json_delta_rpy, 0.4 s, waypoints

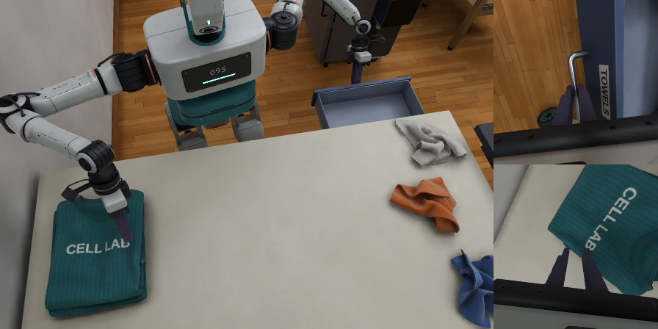R 460 -381 949, 41 -12 -90, -89 -26 -37, 28. L 67 600 697, 42 -8 -91, 89 -15 42, 12. Base. Camera 830 -144 1871, -44 14 -89, 34 94 -2

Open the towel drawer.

{"right": {"position": {"x": 0.4, "y": 0.1, "z": 1.5}, "rotation": {"roll": 0.0, "pitch": -0.1, "yaw": 0.0}}, "left": {"position": {"x": -11.0, "y": 3.4, "z": 0.0}, "rotation": {"roll": 0.6, "pitch": 0.2, "yaw": -0.4}, "grip": 0.01}}
